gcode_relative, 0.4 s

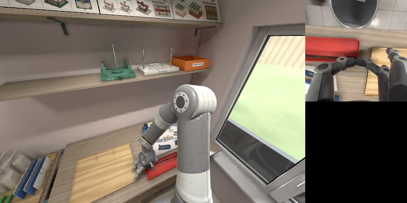R 392 59 96, -4 3 -100, -11 99 4, 0, tips 0 -12 157, 30 95 177, 0 8 160, -30 95 176. Base. Camera 26 130 885, 81 -25 -53, -29 -96 0

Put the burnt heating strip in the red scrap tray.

G91 G1 X-0.2 Y-17.2 Z-26.8 A0.0 B0.1 C0.1 S0.0
